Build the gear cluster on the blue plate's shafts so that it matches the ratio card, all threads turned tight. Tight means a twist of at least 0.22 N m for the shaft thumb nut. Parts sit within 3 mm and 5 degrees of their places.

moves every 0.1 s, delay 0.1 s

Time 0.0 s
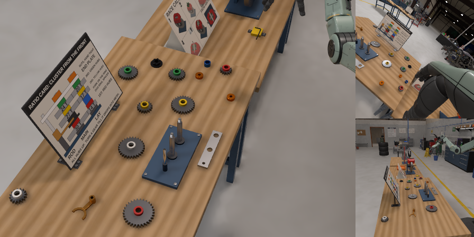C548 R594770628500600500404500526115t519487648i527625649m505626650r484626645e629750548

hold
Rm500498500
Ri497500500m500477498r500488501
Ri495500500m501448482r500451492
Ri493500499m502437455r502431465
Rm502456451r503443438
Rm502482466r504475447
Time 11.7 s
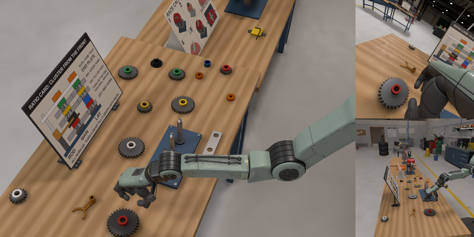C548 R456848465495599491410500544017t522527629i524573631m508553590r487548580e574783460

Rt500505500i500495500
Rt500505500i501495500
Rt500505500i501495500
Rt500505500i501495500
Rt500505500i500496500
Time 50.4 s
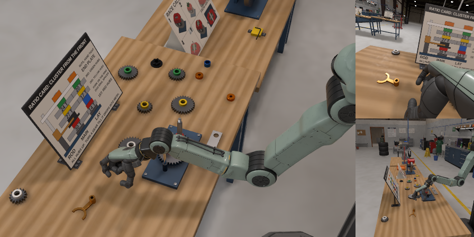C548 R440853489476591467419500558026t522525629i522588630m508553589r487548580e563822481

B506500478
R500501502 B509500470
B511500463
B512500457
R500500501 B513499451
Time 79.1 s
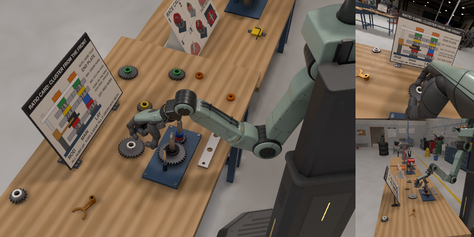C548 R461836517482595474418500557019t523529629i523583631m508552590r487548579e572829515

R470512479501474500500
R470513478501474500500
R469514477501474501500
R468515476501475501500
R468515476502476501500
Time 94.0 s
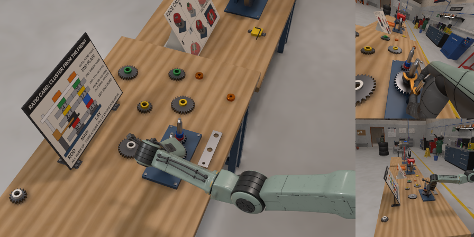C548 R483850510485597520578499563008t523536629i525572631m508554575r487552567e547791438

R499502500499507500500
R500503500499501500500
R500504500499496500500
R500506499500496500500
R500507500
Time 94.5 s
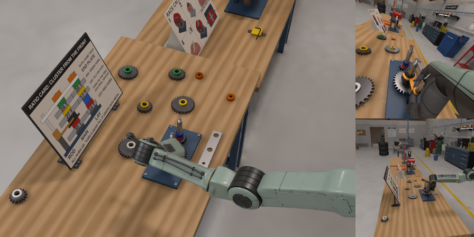C548 R483851510486597520580499560008t523536629i525572630m508554575r487552567e545787439

R500508500499499500500
R499509500
R499509500
hold
hold
R499502500
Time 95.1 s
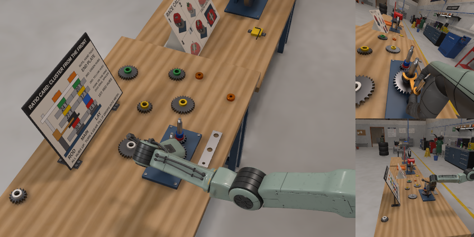C548 R483851510486597520579499561008t524536629i525572629m508554575r487552567e545788439

R500496500
R500493500
R500492500
hold
R500500500500499501500
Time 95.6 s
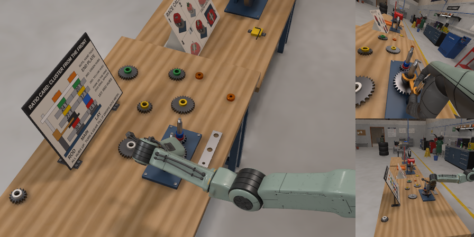C548 R483849510486597519579499561007t524536629i525572631m508554575r487552567e546789438

R500503500500494500500
R500503500500491500500
R500502500500499500500
R500501499500508500500
R499501499500513500500
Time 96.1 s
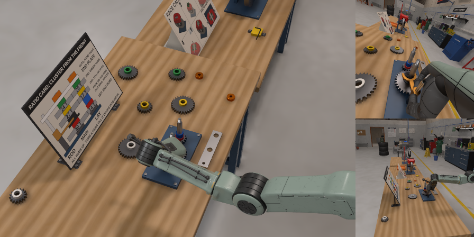C548 R483850510484597518575500566007t524536629i525571631m508554575r487552567e548792438

R499502500500512500500
R500501500500502500500
R500501500500491500500
R500501500500487500500
R500500500500488500500
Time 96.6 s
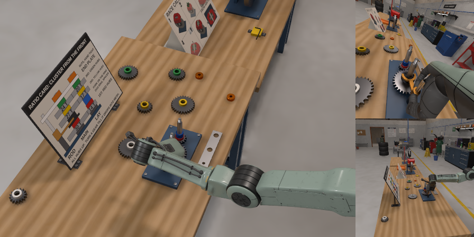C548 R483851510486597520580499560007t524536629i525572631m508554575r487552567e545788439

R500501500500498500500t500510495
R499502500500508501500
R499501500500513500500
R500501499500512500500
R500502499500502500500
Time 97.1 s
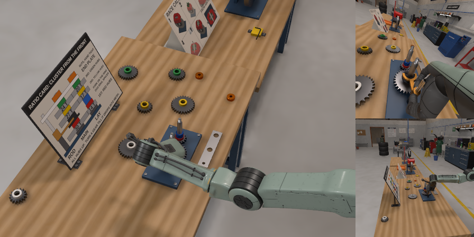C548 R483851510485597519580500560008t524536629i525572631m508554575r487552567e544786439

R500503500500492500500
R501505500500493500500
R500505500
R500504500
hold
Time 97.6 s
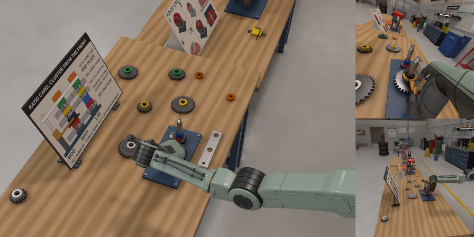C548 R483853510486597520579499561007t524536629i525572631m508554575r487552567e545788439

hold
hold
hold
Rt500505498i501495497
Rt501500500i500499500
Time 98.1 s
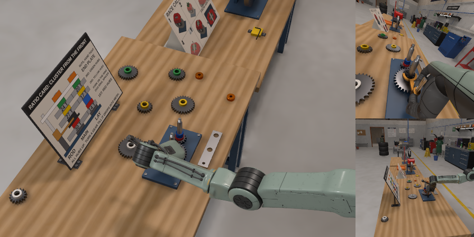C548 R483853510486597520579499561007t524536629i525572631m508554575r487552567e545788439

R500499500t500499500i500501500
Rt500499500
Rt500499500i500501500
Rt500498500i500501500
Rt500494501i500505499m500500501r500500501
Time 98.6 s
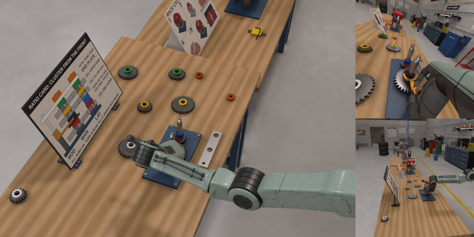C548 R483853510486597520579499561010t524535629i525574631m508554575r487552567e545788439

Rt499495499i499507499m500499506r500498505
Rt498499499m500499507r500499506
Rt498502499i498502500m500500507r500499506
R501499499500499500500t499503500m500500507r500499506
R502498498500498500500m500499506r500498505
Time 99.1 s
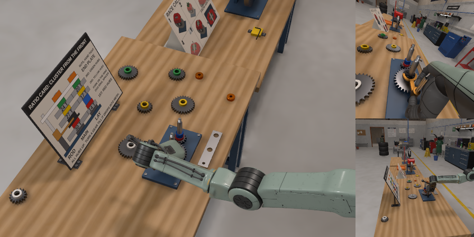C548 R483853510486597520579499561016t523531629i523580630m508553584r487550574e545788439

R503497497500496500500t500496500i500504500m500499504r500498504
R505494496500494501500t500493500i499507500m500500502
R508494494500491501500
R511495493501488500500r500500501
R513496492501487500500
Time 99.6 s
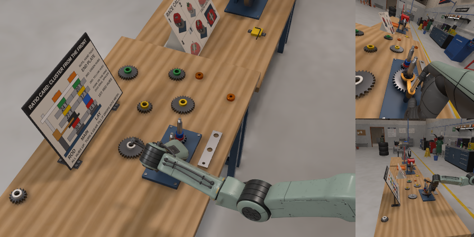C548 R486851508483597518571500570025t522526629i522587630m508553589r487548579e552798435

R513497491500484501500
R514498491500481501500
R516498491501479501500
R517498490501477501500
R517500489501476501500
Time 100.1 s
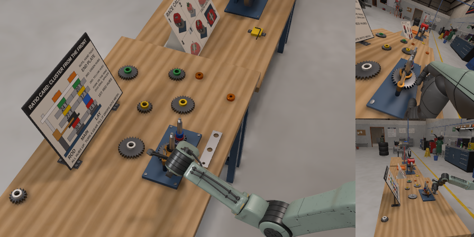C548 R493849503476596511542500591025t522526629i522587630m508553589r487548580e569815428

R516500490500475501500
R516501490500474501500
R517501489500474502500
R518502488500475502500
R519502488499475501500
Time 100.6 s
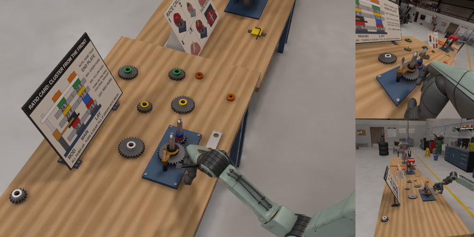C548 R501849497472596500499500600025t522525629i522587630m508553589r487548580e589826422

R521502486499476501500
R526503483500478502500
R532505479499483501500
R538506474499491500500
R539508473
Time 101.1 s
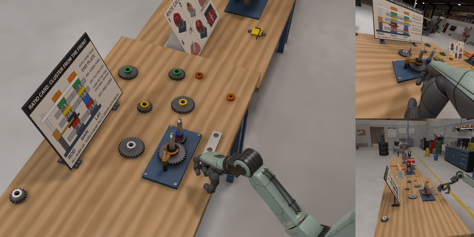C548 R517851486472595487456500590025t522525629i522587630m508553589r487548580e606831415

R534508476
R526507481
R519506487
R512505492
hold
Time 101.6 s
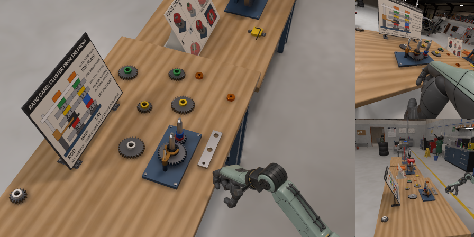C548 R533854475472595487456500590025t522525629i522587630m508553589r487548580e621833401

hold
hold
hold
B501500500
B505500500
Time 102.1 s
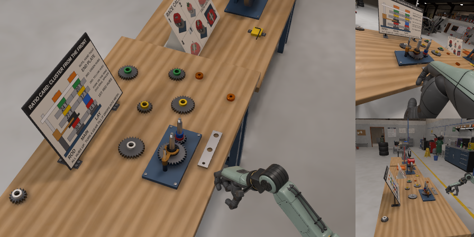C548 R533855474473595486456500590025t522525629i522587630m508553589r487548580e622833400

B511500501
B519500501
B526500501
B531500501
B537500501
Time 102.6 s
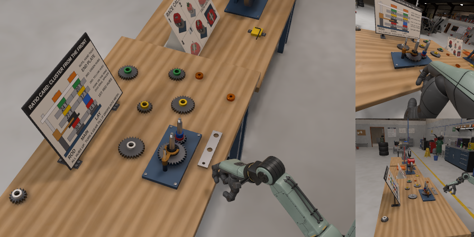C548 R532854482473595487455500589025t522525629i522587630m508553589r487548580e621833407

B543500502
B547500502
B551500502
B555500502
B558500503
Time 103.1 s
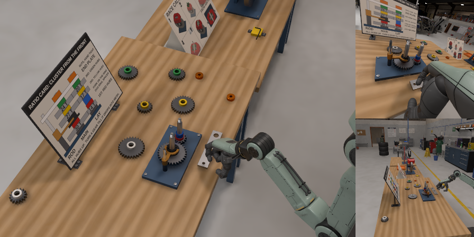C548 R526855508473595486455500589025t522525629i522587630m508553589r487548580e616833431

B560500503
B562500503
B563500502
B563500502
B562500503
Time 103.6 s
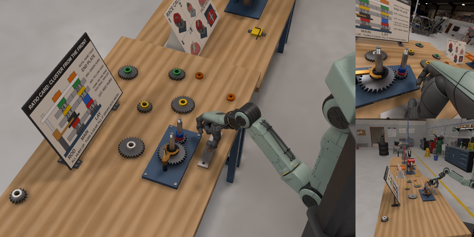C548 R519855541473595486454500589025t522525629i522587630m508553589r487548580e609833465

B560500503
B558500502
B555500502
B552500502
B548500502
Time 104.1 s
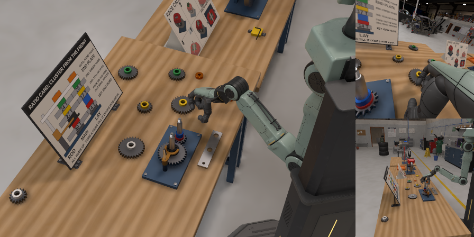C548 R511855573473595486453500588025t522525629i522587630m508553589r487548580e603833497

B543500502
B538500502
B532500501
B525500501
B519500501
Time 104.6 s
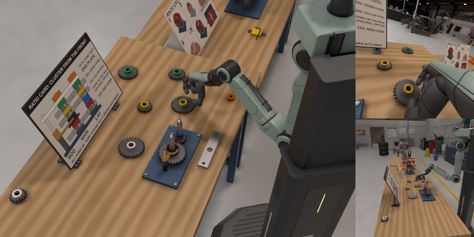C548 R506855593473595485453500588025t522525629i522587630m508553589r487548580e598833520

B513500500
hold
hold
hold
hold
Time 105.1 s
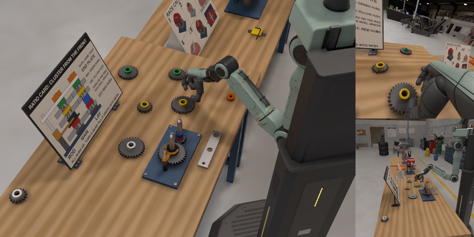C548 R505855597473595485453500588025t522525629i522587630m508553589r487548580e596833526

hold
R498504500
R496507499
R494510498
R493513498
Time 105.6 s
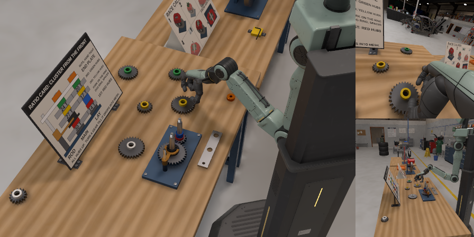C548 R505856597473595485453500588025t522525629i522587630m508553589r487548580e597833525

R491517498
R490519497
R492516497500499501500
R494513498
R496509498
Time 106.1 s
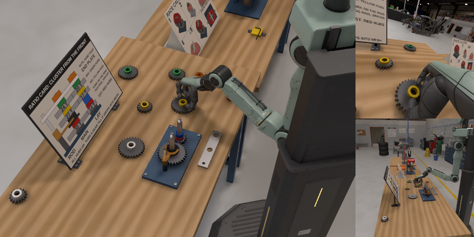C548 R500866595473595485452500588025t522525629i522587630m508553589r487548580e597833525

R498505499
R499506499t500503501i500497501
Rt500504501i500496501
Ri501496501
Rt500504501i501496501
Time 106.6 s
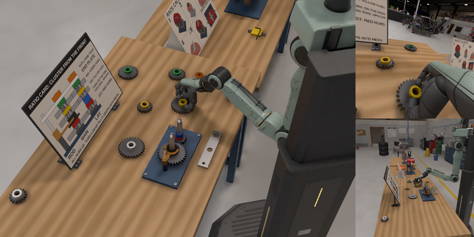C548 R499866595472595485452500588022t523527628i523583630m508553589r487548580e597833525

Ri501496501
Ri500495500
Rt499503500i500495500
Ri500497499r500500499
Rt501511496i502489495m500500497r500500497
Rt501519493i503482491m500500496r500500496
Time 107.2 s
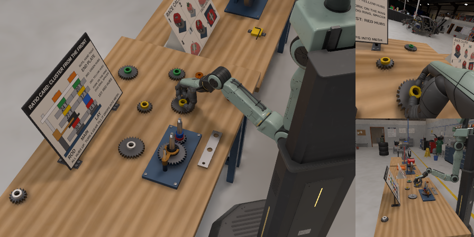C548 R499866595473595485452500588016t523531628i523578630m508553589r487548579e597833525

R500505500t502521492i504480489m500500496r500500496
Rt501522492i504478489m500500496r500500496
Rm500500496r500500497
Ri505477488m500500496r500500497
Rm500500496r500501497
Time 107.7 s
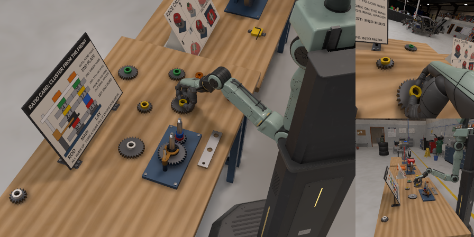C548 R499866595472595485452500588015t523532628i523579630m508553582r487548573e597833525

R500504500
R500502499t501522491m500500497r500501497
R500498499
R501491499m500501497r500501498
R501482500
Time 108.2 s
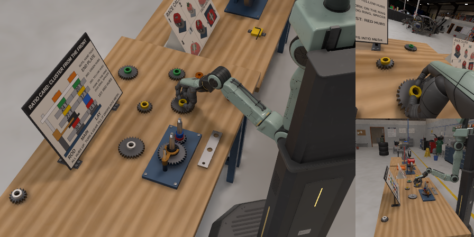C548 R499866595473595485452500588014t523532629i523579631m508553577r487550569e597833525

R500473501r500502499
R500466498500498500500
R499463493500495500500
R497462485500492500500
R496461476500489500500
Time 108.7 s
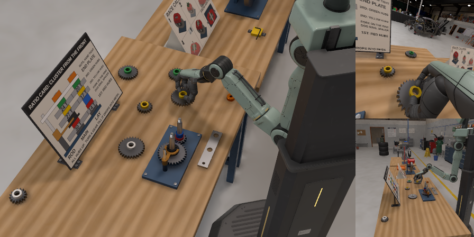C548 R499851593474595484448500585015t522532629i523578631m508554575r487552568e594833528

R495461468500486500500
R494462462499482500500
R493465458499480500500
R492468455500480500500
R492471453499479500500
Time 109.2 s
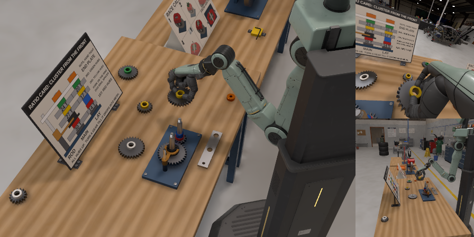C548 R496832573480595477424500565015t522532629i523578631m508554575r487552568e588833531

R492474451499479500500
R491478450499480500500
R491482448499481500500
R491489448499483500500
R492497448499485500500
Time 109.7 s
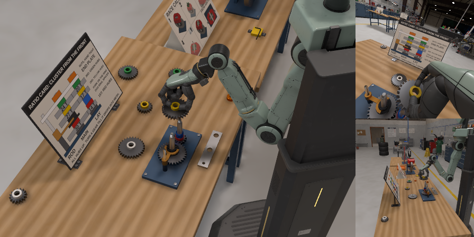C548 R491821545490595472406500534015t522532629i523578631m508554575r487552568e580832533

R493504456499489500500
R496508471499494501500
R498509483499497501500
R499508491
R499504496
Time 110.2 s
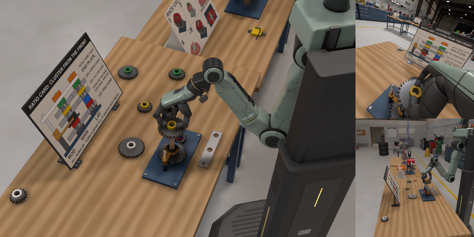C548 R489825527494595470402500520015t522532629i523578631m508554575r487552568e582832530

R500500499
hold
R501498500
hold
hold
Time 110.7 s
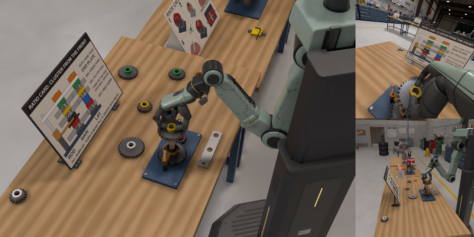C548 R488826526494595470402500520015t522532629i523578631m508554575r487552568e583833529

hold
hold
R501497500
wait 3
R501502499
R501506499
R501509499
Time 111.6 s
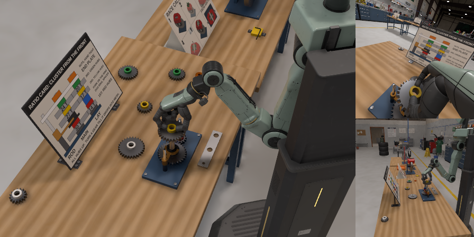C548 R489828526494595470402500520015t522532629i523578631m508554575r487552568e584833529

R500511500
R501512500
R501512500
R501515500
R501520500
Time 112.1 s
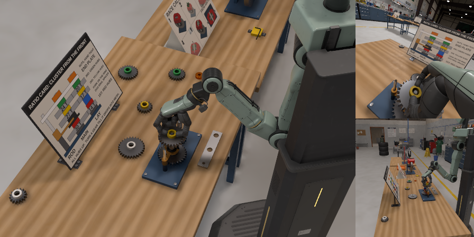C548 R489835526494595470402500520015t522532629i523578631m508554575r487552568e590833528

R501521500
R501521500
R501515500
R501509500
R500505500
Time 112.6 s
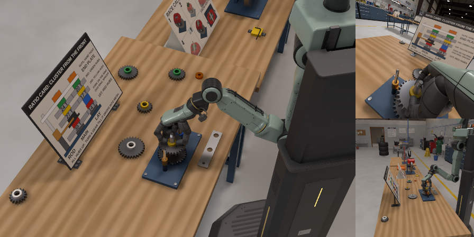C548 R489846526494595470402500520015t522532629i523578631m508554575r487552568e597833526

R500503500t503522490
R501500500
R501499500
hold
hold
